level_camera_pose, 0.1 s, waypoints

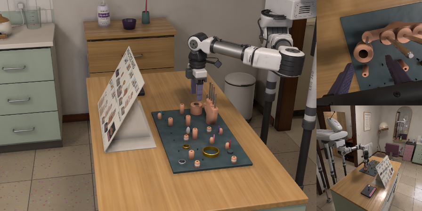R 155 721 1618, 0 100 0, 23 0 -97, 64. Base. Camera 825, 0 43 90, 100 0 0
R539680654500600500523500403064 B500500500

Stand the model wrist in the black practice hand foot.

R539685658500600500525500403064
